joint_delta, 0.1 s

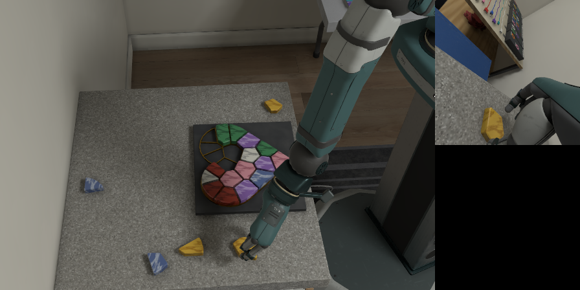R joints -16 54 111 -28 -34, 593 145 38, 25 -28 -93, 74 67 0, 33, tips 15 14 124, 15 80 125, 7 44 74. Torso joints 787. Base. Camera 887 651 1063, -25 -59 -77, -92 39 0

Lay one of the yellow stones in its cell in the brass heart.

R497530498441421494t500504500i500495500m500500500 B500500500
